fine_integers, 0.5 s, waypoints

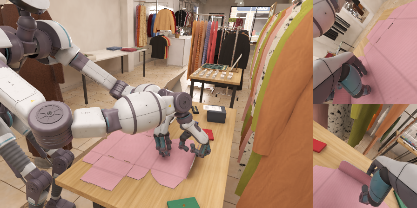R 916 -51 55, -20 3 -98, 97 -14 -20, 17, tips 24 35 133, 25 89 135, 8 54 93. L 804 -10 26, 33 -9 -94, 15 99 -4, 38, tips 21 -29 153, 30 -88 155, 6 -87 154. Base. Camera 918 -781 581, -20 90 -38, 97 24 4
91626,-5146,5547,-22523,-19472,1947,1658,2423,3495,13300,2473,8944,13540,840,5442,9267,80357,-1023,2578,2054,27864,-879,3808,2114,-2884,15320,2957,-8769,15506,582,-8696,15421,0,0,0

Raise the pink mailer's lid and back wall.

92872,-5346,4999,-22842,-19780,1412,1544,2425,3564,13298,2479,8812,13529,839,5451,9267,80667,-748,1159,2038,27859,-438,3729,2126,-2875,15322,3059,-8668,15506,602,-8760,15429,7,-2,-2
